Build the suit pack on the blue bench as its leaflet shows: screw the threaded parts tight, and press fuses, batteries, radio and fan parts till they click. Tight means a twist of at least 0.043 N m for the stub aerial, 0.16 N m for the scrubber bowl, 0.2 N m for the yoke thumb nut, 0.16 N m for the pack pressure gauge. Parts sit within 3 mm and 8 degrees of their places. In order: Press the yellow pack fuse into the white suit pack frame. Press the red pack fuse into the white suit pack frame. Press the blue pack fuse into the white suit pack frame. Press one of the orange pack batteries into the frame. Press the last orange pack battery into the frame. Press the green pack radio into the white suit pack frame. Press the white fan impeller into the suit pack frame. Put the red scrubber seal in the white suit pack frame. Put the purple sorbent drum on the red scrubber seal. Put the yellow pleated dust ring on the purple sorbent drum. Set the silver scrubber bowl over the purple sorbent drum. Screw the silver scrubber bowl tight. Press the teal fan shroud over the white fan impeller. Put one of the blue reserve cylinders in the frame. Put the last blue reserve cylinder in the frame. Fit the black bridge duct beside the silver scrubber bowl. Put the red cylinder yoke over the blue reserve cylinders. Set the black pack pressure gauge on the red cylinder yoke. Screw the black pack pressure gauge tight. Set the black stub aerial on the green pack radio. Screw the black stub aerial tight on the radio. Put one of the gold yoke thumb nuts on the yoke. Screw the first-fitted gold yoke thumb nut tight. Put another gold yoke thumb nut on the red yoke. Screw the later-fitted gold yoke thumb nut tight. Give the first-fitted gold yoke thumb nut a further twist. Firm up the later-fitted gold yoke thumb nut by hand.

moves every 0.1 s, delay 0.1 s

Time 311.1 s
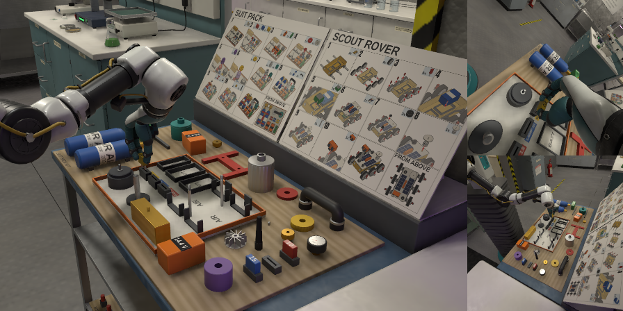C524 R447620512501600499437501578019t514530624i523560624m506568626r490543556l478542551e408575441

R498506500
R499504499t500518494m500482492
Rt501521493i500499500m500482492
Rt501524491i500498500m500481491
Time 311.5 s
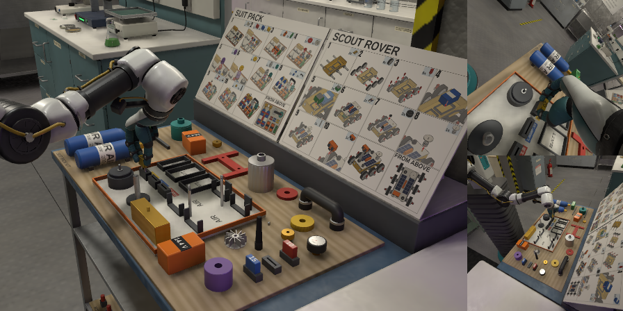C524 R447621512502600500437501577019t514530624i523560624m506567625r490543556l478542551e408575441

Rt501527490i499497500m499480491
hold
R498498499i499498499
R498494499
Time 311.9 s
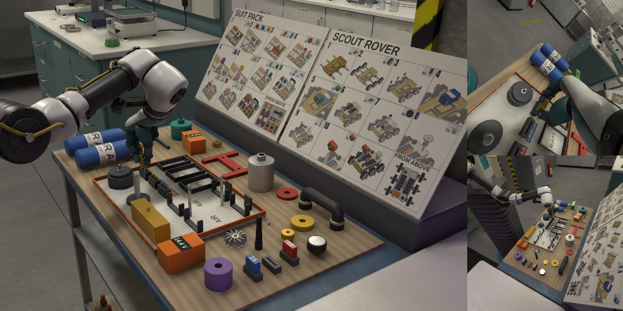C524 R447621512501600500437501577018t515530624i523559624m505567625r490543556l478542551e408575441

R499494499502501499500
R500496499505501498500
R499498498504500498500
R499500499
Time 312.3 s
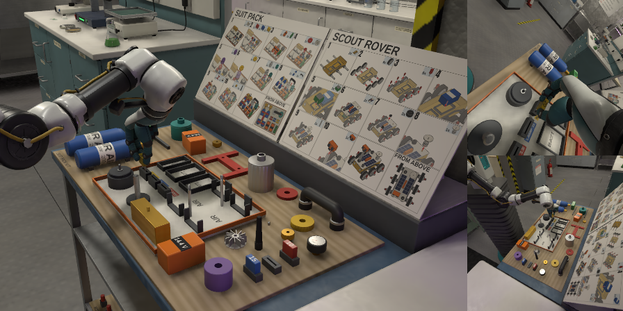C524 R447620512503600504437499578018t515531624i523560624m505567625r490543556l478542551e407577438

R499504500
R499506500
R498504500
hold
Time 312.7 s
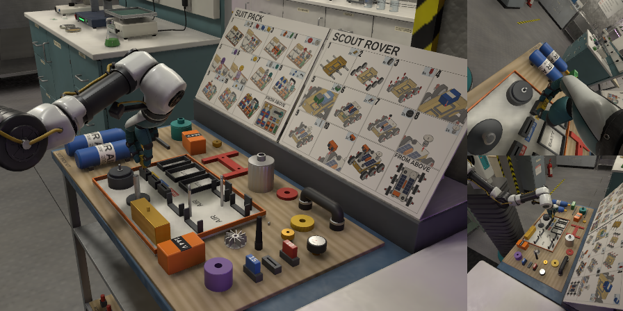C524 R447621512504600504437499578018t515531624i523560624m505567625r490543556l478542551e407577438

hold
R498498500
R498494500t499525490m501479490
R499494500501499500500
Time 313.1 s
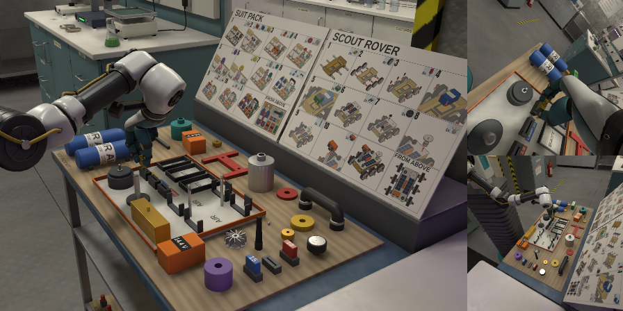C524 R447621512503600504437499578018t515531624i523560624m505567625r490543556l478542551e407577438

R500495499502498499500
R499498498t498522492i500499500m499481492
R499500499t497517494i500502501m499484493
R499504500m499483493
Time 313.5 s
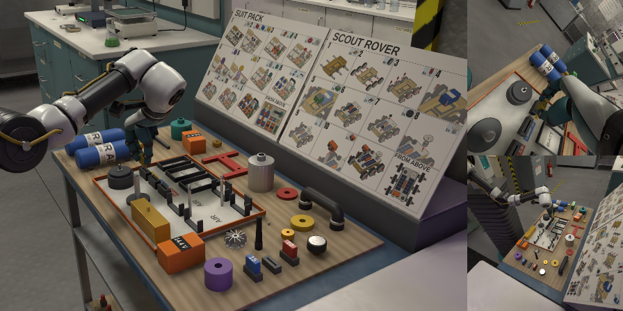C524 R447620511504600506436498577019t515530624i524560624m507568625r490543556l478542551e407578438

R499506500t498517494
R498504500t499517494
Rt500521493i499500500m499481492
Rt501523492i499498500m499480492
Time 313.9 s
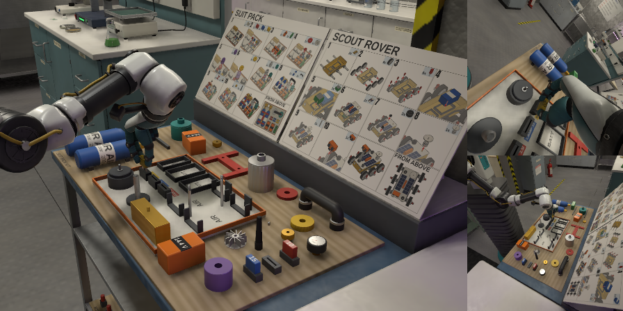C524 R448621512504600506436498577019t514530624i524560625m507568625r490543556l478542551e407577438

Rt501526491i499497499m499479491
Rt501526490
R498498500m498479491
R498493499t502526490i499499499
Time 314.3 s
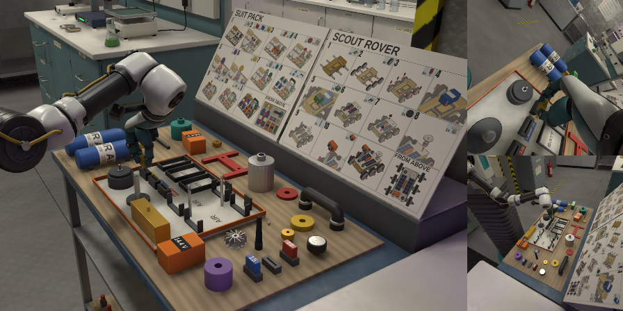C524 R447621512504600506436498577018t514530624i523559624m508568625r490543556l478542551e407577438

R498493500500500502500t501523492i499500500m498480492
R499495500501500503500t500517495i500502501m500482493
R499498499501500503500
R499500499i500499500
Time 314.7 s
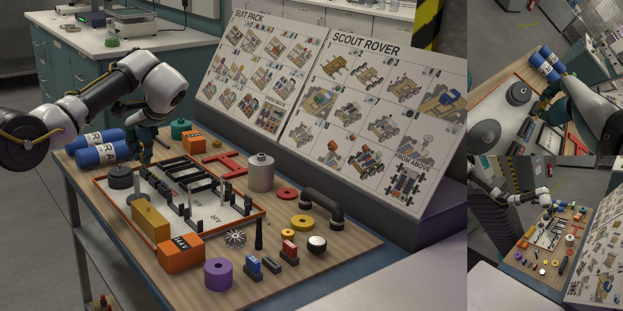C524 R447620512501600507436496577019t515531624i523561625m505568625r490543556l478542551e408577437

R498504500
R498506500
R498504500
Rt499520493i500499499m499481492
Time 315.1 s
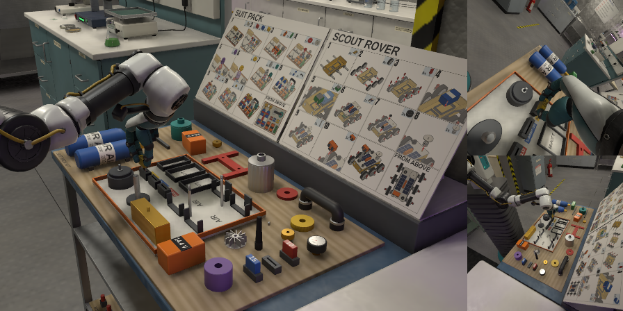C524 R447621512501600507436495577019t515530624i523561625m506568625r490543556l478542551e408577437

Rt500523492i499498499m499480491
Rt500525490i499496498m500479490
Ri499497499
R498498499t500525491
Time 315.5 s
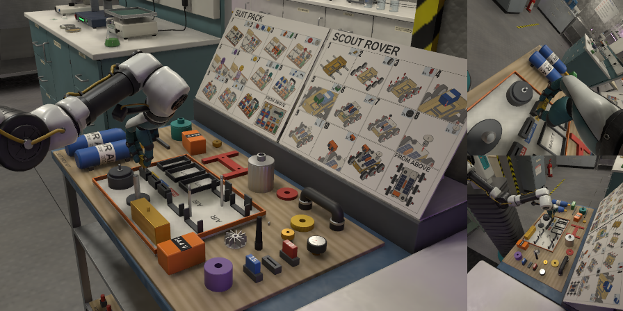C524 R447621512501600507436495577018t515531623i523560624m507568625r490543556l478542551e408577438

R498493499m499479491
R499493499500499498500
R500495499500499496500t499518494i500501500m498482492
R499499498t499517494
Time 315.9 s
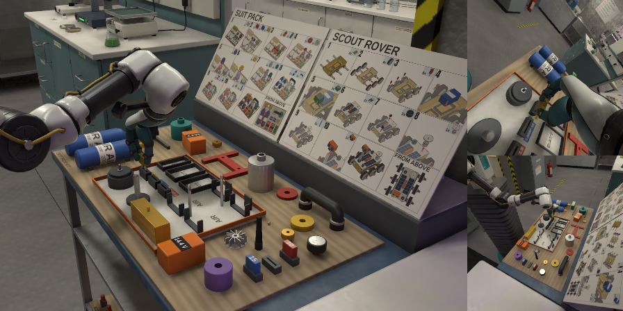C524 R448620511502600507435496576018t515531624i523560624m507568625r490543556l478542551e408577437

R498501499500500498500
R498504500
R498506500
R499504500
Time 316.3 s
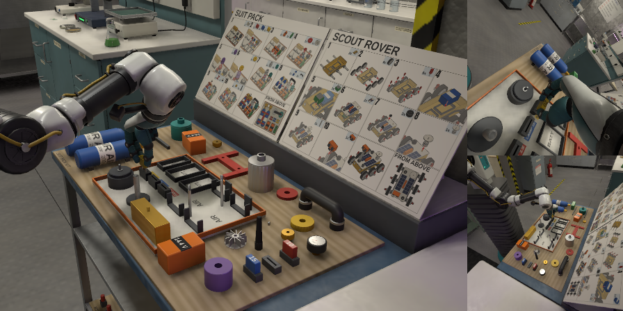C524 R448621511505600507435498576019t515531624i524561624m505568625r490543556l478542551e407578437

Rt499520493i500499500m500481492
Rt500523492i499498500m500480491
Rt500525491i499497500m500479491
R499502499
R498497499m500479490
